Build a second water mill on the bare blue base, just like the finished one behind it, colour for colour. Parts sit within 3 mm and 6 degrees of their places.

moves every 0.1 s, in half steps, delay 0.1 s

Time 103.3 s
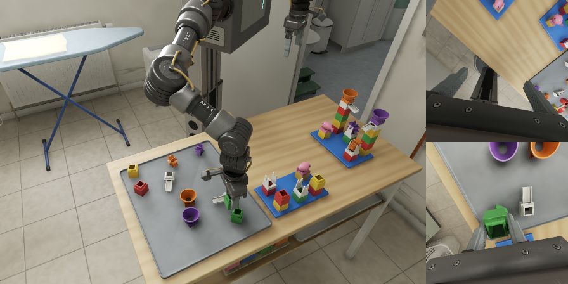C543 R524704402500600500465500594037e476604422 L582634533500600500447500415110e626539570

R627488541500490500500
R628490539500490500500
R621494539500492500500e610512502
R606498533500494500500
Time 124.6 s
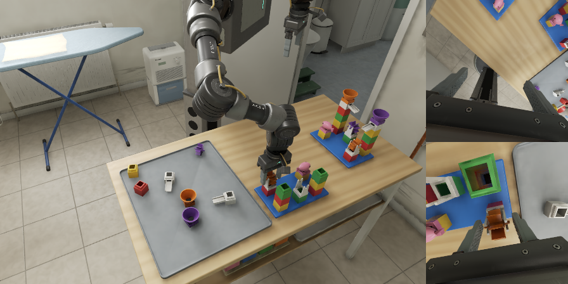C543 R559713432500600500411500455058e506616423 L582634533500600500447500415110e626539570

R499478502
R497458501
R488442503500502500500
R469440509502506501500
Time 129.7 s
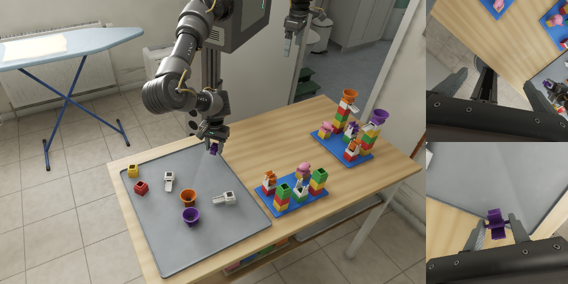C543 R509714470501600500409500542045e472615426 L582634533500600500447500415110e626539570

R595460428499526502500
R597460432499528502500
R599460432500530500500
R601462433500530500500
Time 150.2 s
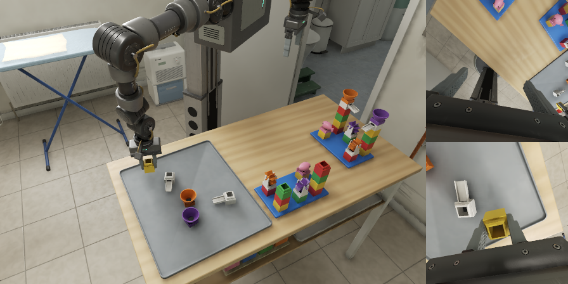C543 R447715449499600500402499481037e444584434 L582634534500600500447500415110e626539569

R620464467500492500500
R619464469500492500500
R620466467500492500500
R620470467502490501500
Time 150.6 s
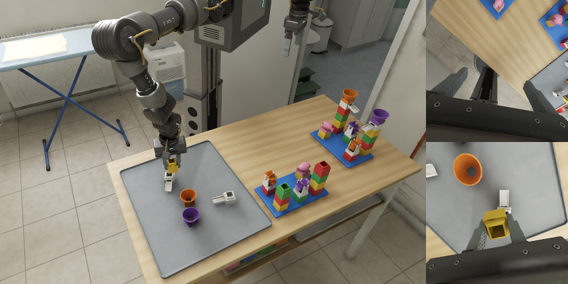C543 R471708442500600500403500475037e445581434 L582634534500600500447500415110e626539569

R623472466502490501500
R621472465500490500500
R623474466500492500500
R622476468499490502500
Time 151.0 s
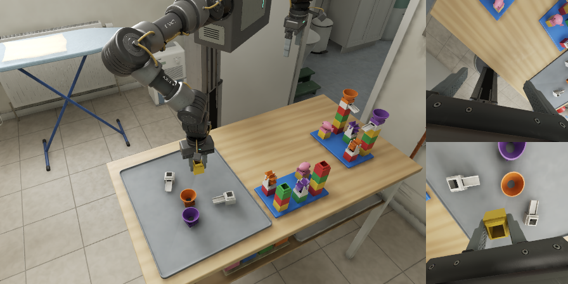C543 R492702436500600500405500470037e450589431 L582634533500600500447500415110e626539569

R622478468499490502500e578572471
R623478466500490500500e589560472
R625480467500492500500e600548473
R622484468499492502500e608534474
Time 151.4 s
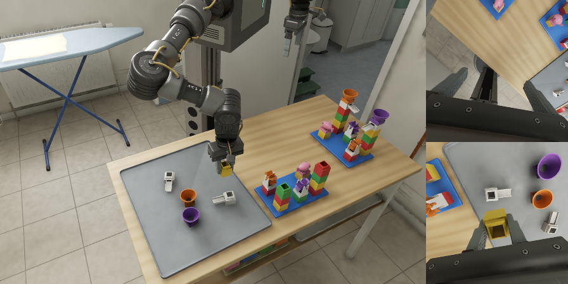C543 R519697429500600500407501463037e464603425 L582634533500600500447500415110e626539569

R625484467499492502500e619514475
R625486467500492500500e621492479
R625488467498492499500e628476484
R615490469498494499500e620468491
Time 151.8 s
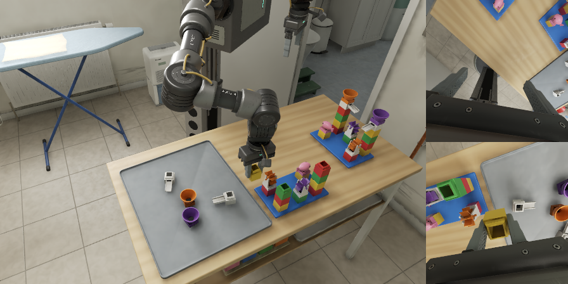C543 R544694422500600501409500458037e487606421 L582634533500600500447500415110e626539569

R605492471498496499500e612472499
R579498478
R552504485498498499500
R526506493
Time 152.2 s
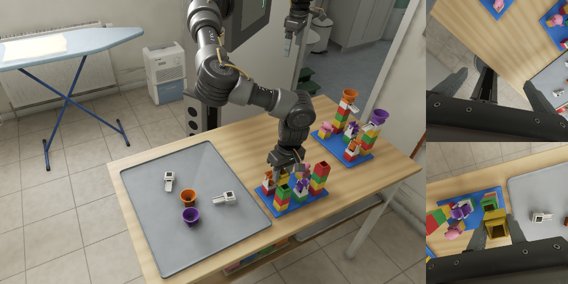C543 R563693417500600501411500455037e509601420 L583635533500600500447500415110e626539569

hold
hold
hold
hold
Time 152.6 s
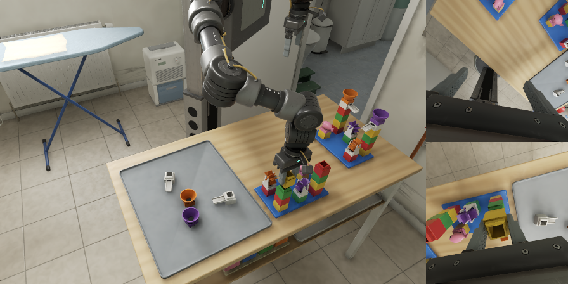C543 R568694415500600500411500455037e512602420 L582634533500600500447500415110e626539569

R500514500
R498528499
R498532499
R498526499
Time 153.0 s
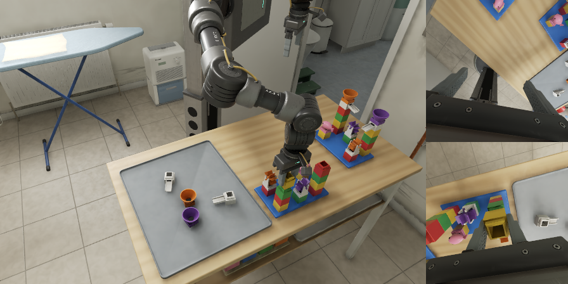C543 R568695415500600500411500455037e512604421 L583634534500600500447500415110e626539569

R497522501
R499518502
R499518502
R500518500
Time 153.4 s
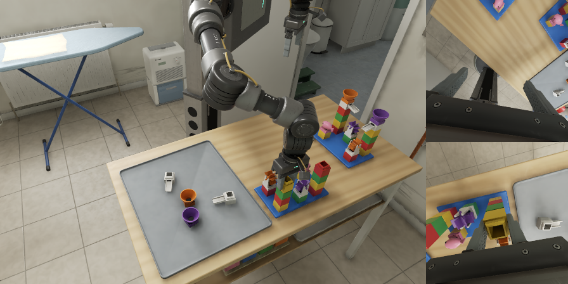C543 R567700415500600500411500455037e513606421 L582634534500600500447500415110e626539569

hold
hold
R498506499
R498500499502498501513
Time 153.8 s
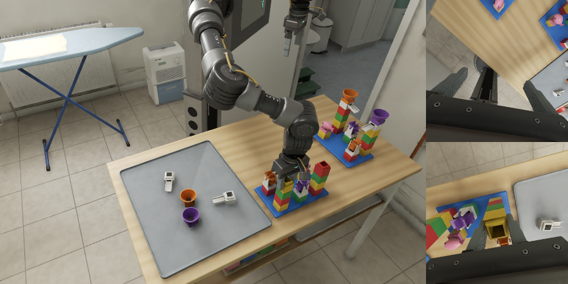C543 R567701415500600499411500455037e513606421 L582634534500600500447500415110e626539569

hold
hold
hold
R501494503
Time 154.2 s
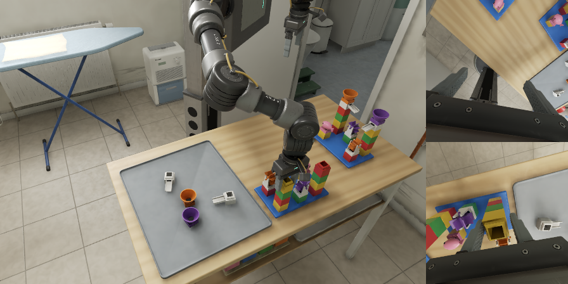C543 R567701415500600500411500454050e513606421 L583635533500600500447500415110e626539569

R501480503
R499462502
R493446501500496500500
R481442502500490500500e471458491
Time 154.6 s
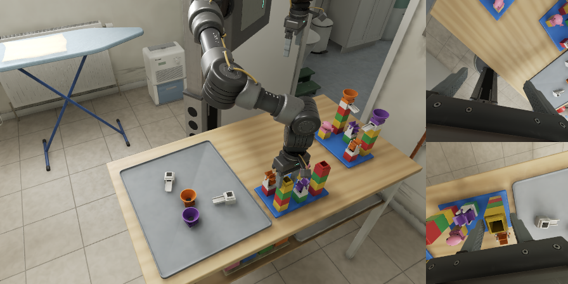C543 R567696415500600500411500454050e512604421 L583634533500600500447500415110e626539569

R457456506500474500500e459458489
R434480513500456500504e443468490
R417518515500436500500
R407548517500422500500
